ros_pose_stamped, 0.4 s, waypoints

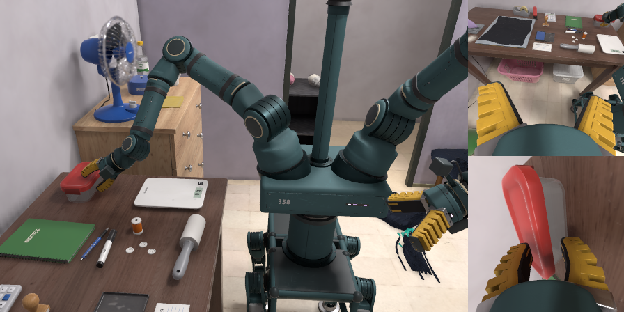R 90 -735 60, 0 -79 -62, 0 62 -79, 44. L 527 61 263, 5 -84 -54, -100 0 -8, 87. Camera 1094 -214 691, -88 -5 -46, -6 100 1
right_pose: {position: {x: 0.0901, y: -0.7350, z: 0.0601}, orientation: {x: -0.001, y: 0.899, z: -0.438, w: 0.001}}
right_gripper: {position: 0.0436}
left_pose: {position: {x: 0.5270, y: 0.0606, z: 0.2635}, orientation: {x: 0.607, y: -0.634, z: 0.365, w: 0.311}}
left_gripper: {position: 0.0870}

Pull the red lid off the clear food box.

right_pose: {position: {x: 0.0902, y: -0.7349, z: 0.0603}, orientation: {x: -0.001, y: 0.899, z: -0.438, w: 0.001}}
right_gripper: {position: 0.0020}
left_pose: {position: {x: 0.5270, y: 0.0606, z: 0.2634}, orientation: {x: 0.607, y: -0.634, z: 0.365, w: 0.311}}
